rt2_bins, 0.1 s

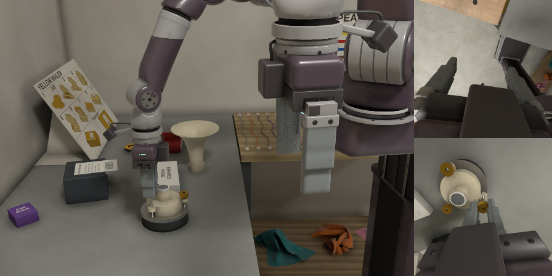R 477 -16 926, 1 1 -100, 17 99 1, 20. L 277 461 1195, -1 0 -100, 0 -100 0, 94. Base. Camera 416 905 1399, -7 -93 -36, -100 9 -3

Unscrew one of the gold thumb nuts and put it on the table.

0 132 118 128 128 128 87 216 128 128 128 128 128 128 0 128 128 128
